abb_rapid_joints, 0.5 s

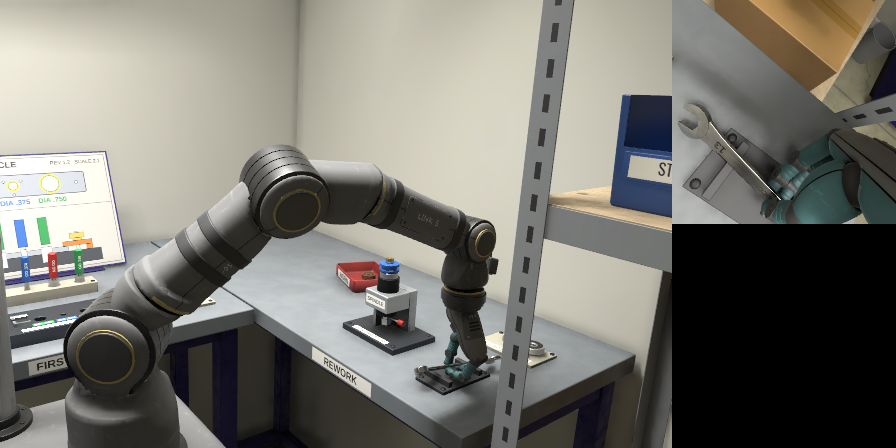R joints 36 40 31 78 -23 68 97, 537 -106 27, 9 57 -82, -14 -80 -58, 1, tips 13 31 104, 20 45 105, 6 44 105. Torso joints 527. Base. Camera -156 -685 466, 60 77 -24, 80 -60 4
MoveAbsJ [36.2,39.8,31.1,78.3,-22.8,68.0,97.2], vmax, fine, tool0;
g_MoveTo 0.7;
Set_thumb [12.8,31.2,103.9];
Set_index [19.8,44.7,105.2];
Set_middle [5.5,44.4,104.6];
Set_torso [526.6];
Set_base [0.0,0.0,0.0];

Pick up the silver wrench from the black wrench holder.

MoveAbsJ [36.2,37.7,31.5,76.0,-21.4,72.0,96.2], vmax, fine, tool0;
g_MoveTo 0.0;
Set_thumb [13.7,44.4,99.8];
Set_index [17.8,37.1,102.3];
Set_middle [4.6,38.1,102.0];
Set_base [-0.1,-0.1,0.0];
